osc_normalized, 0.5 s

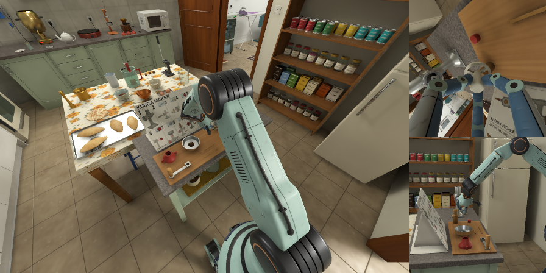R 586 -170 133, 18 -64 -75, 71 61 -35, 16, tips 0 -17 146, 14 8 146, -13 8 146. Base. Camera 41 173 731, 59 -31 -75, -47 -88 0

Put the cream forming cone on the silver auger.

[0.010, -0.245, 0.167, -0.517, 0.144, 0.192, 0.98, 0.000, 0.000, 0.000, 0.000, 0.000, 0.000, 0.000, 0.000, 0.000, 0.000, 0.000, 0.000]
